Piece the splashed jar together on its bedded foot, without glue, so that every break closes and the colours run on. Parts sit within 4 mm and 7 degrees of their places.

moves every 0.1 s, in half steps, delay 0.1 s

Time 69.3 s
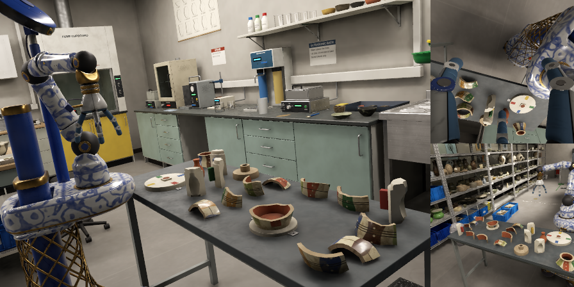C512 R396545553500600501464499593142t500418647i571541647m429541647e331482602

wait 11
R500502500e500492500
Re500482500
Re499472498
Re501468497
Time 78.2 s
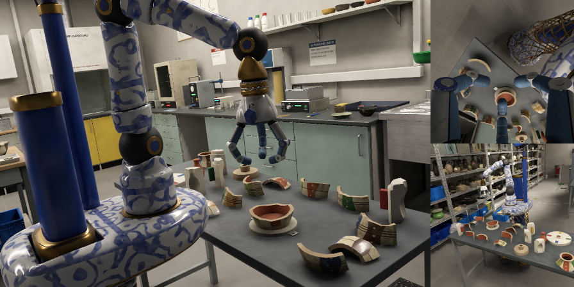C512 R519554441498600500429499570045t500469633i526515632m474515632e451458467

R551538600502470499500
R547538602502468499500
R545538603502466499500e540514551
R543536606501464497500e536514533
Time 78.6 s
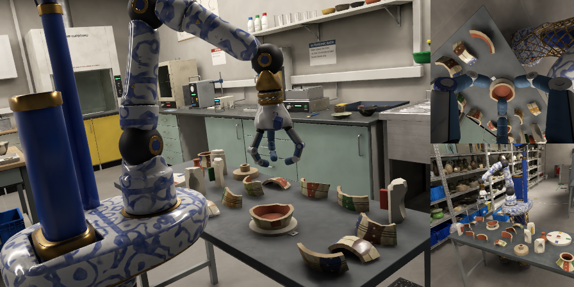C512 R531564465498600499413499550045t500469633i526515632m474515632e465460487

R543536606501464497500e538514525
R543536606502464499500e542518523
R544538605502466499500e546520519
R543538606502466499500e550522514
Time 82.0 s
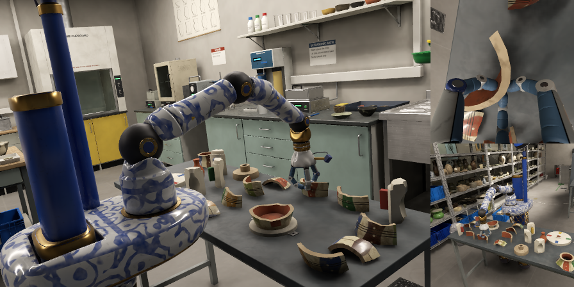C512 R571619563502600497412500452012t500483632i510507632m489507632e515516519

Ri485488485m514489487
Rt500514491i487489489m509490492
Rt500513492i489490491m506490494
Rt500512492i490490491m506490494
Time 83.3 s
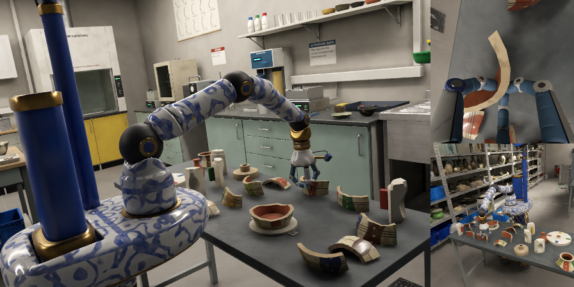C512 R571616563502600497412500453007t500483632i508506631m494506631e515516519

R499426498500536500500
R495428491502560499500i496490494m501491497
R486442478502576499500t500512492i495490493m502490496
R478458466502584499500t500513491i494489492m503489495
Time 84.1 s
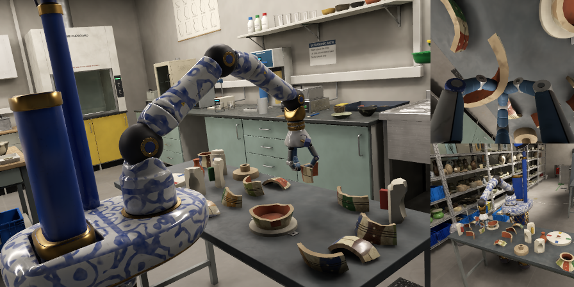C512 R566597554502600498408502539007t500483633i507505631m493505631e505495516

R473496458497586499500
R474498459497586499500
R476498463497586499500
R476498463497588499500
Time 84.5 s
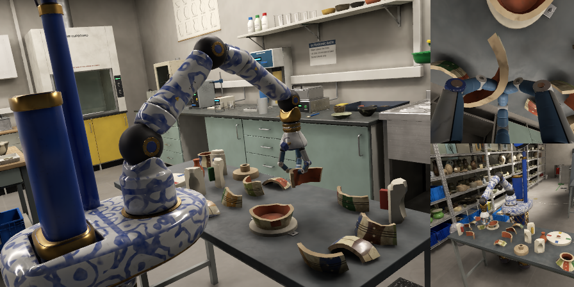C512 R559597544501600496458504590007t500483633i507505631m493505631e499489516

R478498462497588499500i496488493m501490496
R478498462498586501500
R476500463498586501500e480492513
R478500462496588502500
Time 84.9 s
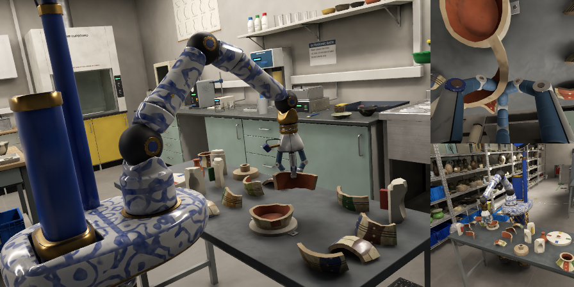C512 R554596536499600495521505598007t500483633i507505631m493505631e494485517

R477500465496588502500
R478500462496586502500
R478500462496586502500
R478500462496586502500
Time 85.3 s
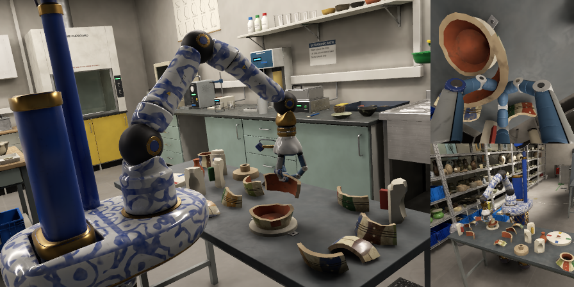C512 R549597528494600495576508564007t500483633i507505631m493505631e490484519

R478500462498586501500
R478500462499588503500e489494506
R477500460497586504500
R475500461497586504500
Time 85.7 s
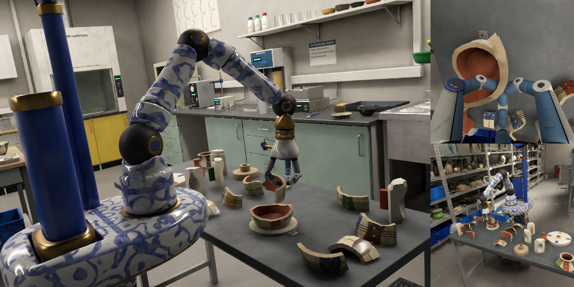C512 R544597520491600499599509504007t500483633i507505631m493505631e488482519

R475500461499586503500t500513489i496489493
R474500459499586503500
R473500458500586504500
R472500456502586504500
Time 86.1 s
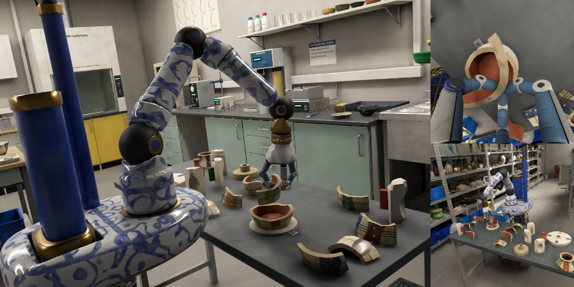C512 R539597512490599505582511443007t500482632i507505631m493505631e486480519

R472500456501586502500e490492494
R470502452499586503500t500515489i495488493m502489496e489492497
R469502451501586502500e491490491
R468504449501584502500e493488486
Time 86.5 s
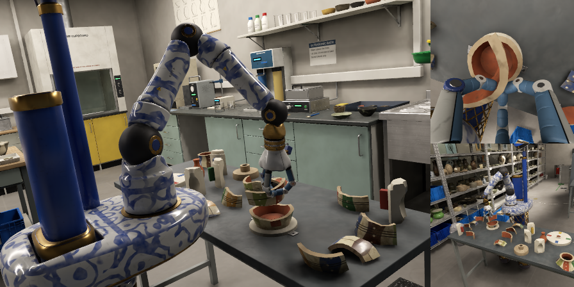C512 R533598502494599511531513406007t500482632i507505631m493505631e484478517

R467506450501580502500i496489493e494490485
R468510456501566502500e501494488
R473516462501546502500t500514489m501490496e509500491
R482516475500524500500i497490494e511504494
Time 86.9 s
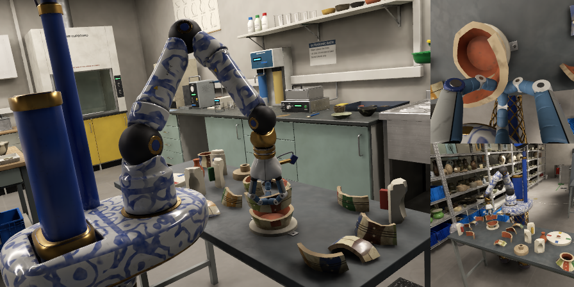C512 R527599493499599514481514403007t500482632i507505631m493505631e483476514

R492508489500508500500
Rm501491497
R500498500500500500500
hold
hold
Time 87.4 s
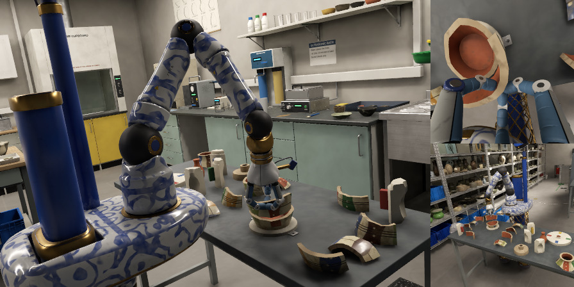C512 R525602490501599515470514406007t500482632i507505631m493505631e485476513

hold
R500500500
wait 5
R500500500
hold
hold
hold
R501500502
R501502506500500504500
R502504508499500507500
R502504508499500507500
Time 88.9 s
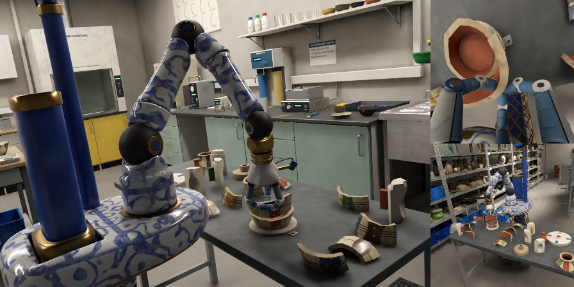C512 R525602490500599514470514406007t500482632i507505631m493505631e485477514

R502502508500500504500
R502504508500500504500
R502506508
R504506507
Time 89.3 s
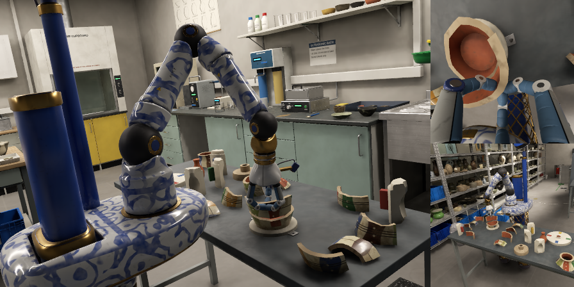C512 R525603492495599514470512405007t500482632i507505631m493505631e487479516

R502506504
R501506502
R500506500
R500506500
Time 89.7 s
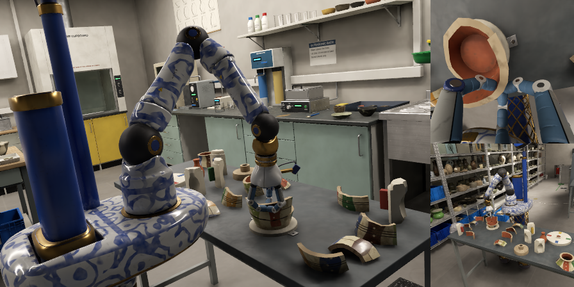C512 R526605493495599514470512405007t500482632i507505631m493505631e488481517

hold
R500498500
hold
hold
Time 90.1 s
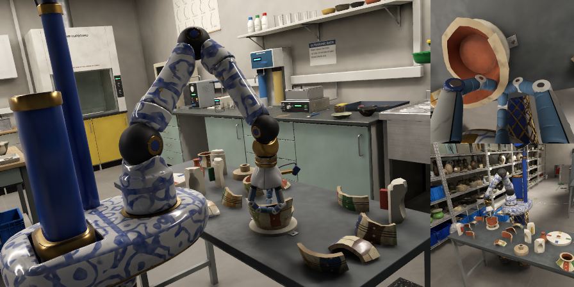C512 R526606493495599514470512405007t500482632i507505631m493505631e489481517

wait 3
Rt500513491i496494495m502495497
Rt500506496i499496498m500497499
Rt500499500i500499500m500499500
Ri501500500m499500500
R500496500t500498500i502501500m498501500
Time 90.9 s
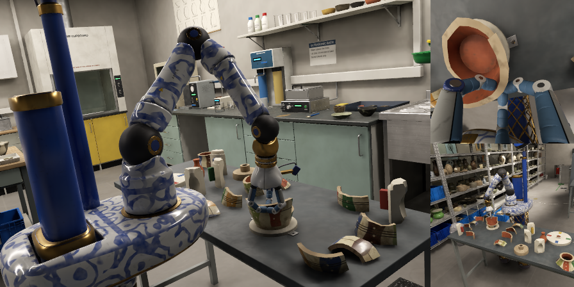C512 R526606493495599514470512405008t500481632i507505632m493505631e488481517

R499490498t500498500i503501500m497501500
R501478497t500496500i504502500m496502500
R502464495t500492500i511506501m487507501
R505446493496498502500t500489501i515509501m484509501
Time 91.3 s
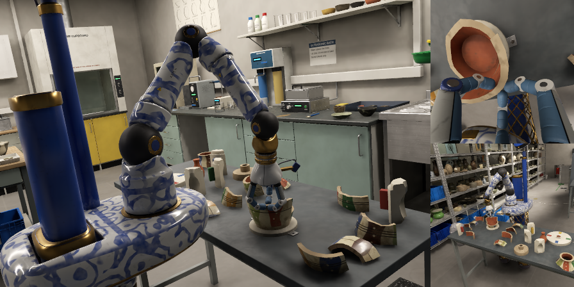C512 R526602493495599514470512405016t500477633i511507632m489507631e487479516

R514438488490498503500t500488505i517509504m483509504
R546462471481496503500t500493503
R577490453473496505500t500498501
R594512443465496507500
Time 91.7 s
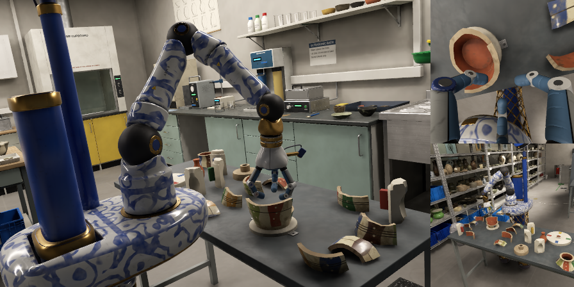C512 R532593488493600504471502404051t500465636i528516635m472516635e482477517

R595520441461494507500i501501500
R594522442460492505500e568602543
R596524442459492504500
R595528441459494504500
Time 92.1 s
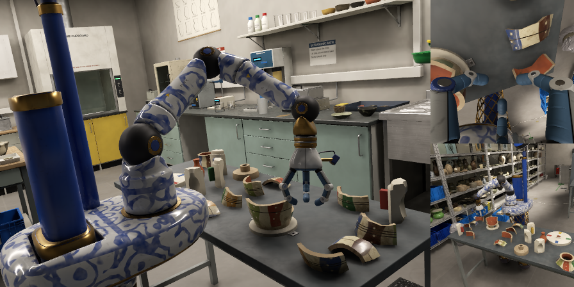C512 R553596474488596476476474406052t500466636i530517636m471517635e497495526

R593530440461494503500
R586530441465494503500
R578530445470494500500
R555530455479496500500
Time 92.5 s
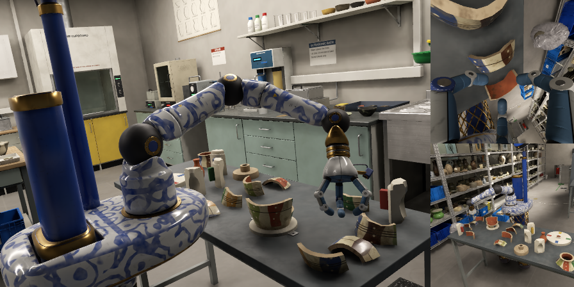C512 R572602461486586451481449416052t500466636i530517636m471517635e511518527

R535528468488496499500
R517518482
hold
hold
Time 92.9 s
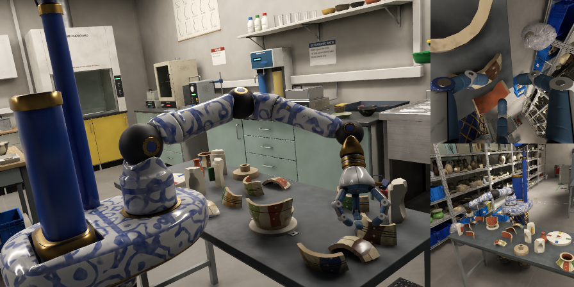C512 R578606455487582444483442420052t500466636i530517636m471517635e517528523

hold
R500500500
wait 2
R500516500
R498532501
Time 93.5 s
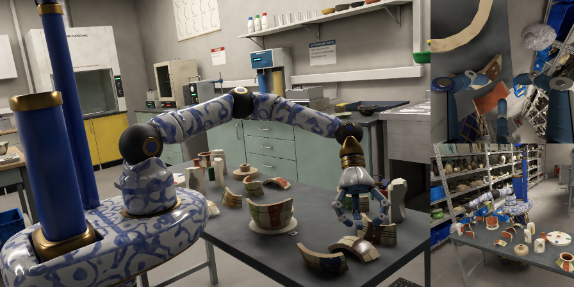C512 R578606455487582444483443420052t500466636i530517636m471517635e517528523

R498540501
R498542501
R500538500
R498530501500502500500
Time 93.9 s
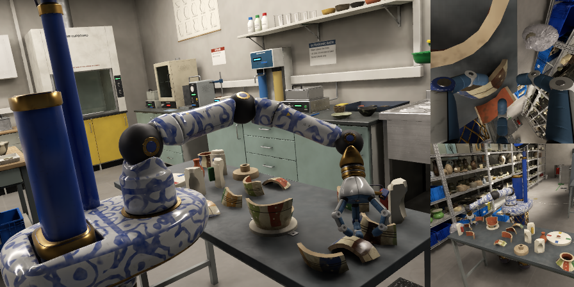C512 R578614456487582444483442420052t500466636i530517636m471517635e518533522

R492516497500512500500
R484506495500522500500
R483500493500528500500
R481500494500530500500
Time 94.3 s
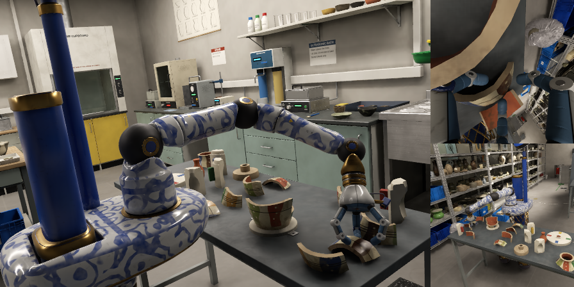C512 R576619455482582445476442422052t500466636i530517636m471517635e519536521

R481500494500528500500
R480498492500528500500
R484490495500530500500
R485484497500530500500e512502480
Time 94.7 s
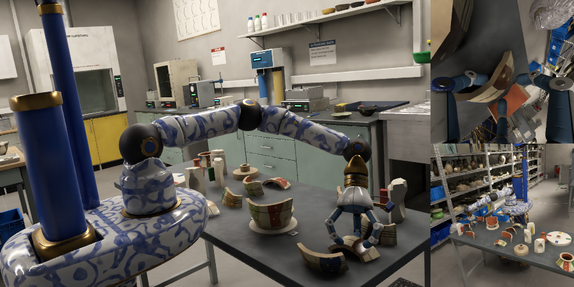C512 R572618454471582450460442429052t500466636i530517636m471517635e521538517

R485484497500532500500e510506481
R485486497500532500500
R485490497500532500500
R485490497500534500500
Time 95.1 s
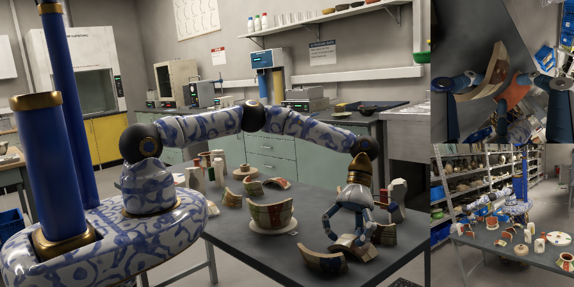C512 R568616454461582458444442440053t500465636i530517636m471517635e523538513

R483492498500534500500
R485492497503530501500
R490496498503518501500
R497498499500506500500
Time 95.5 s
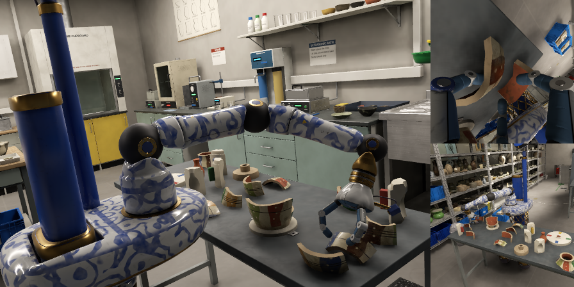C512 R565614453452582468432442455053t500465636i530517636m471517635e526538508

hold
hold
R499502498504498498500t500501499i498499497m502499497
R498504496507498496500i493496497m507496497
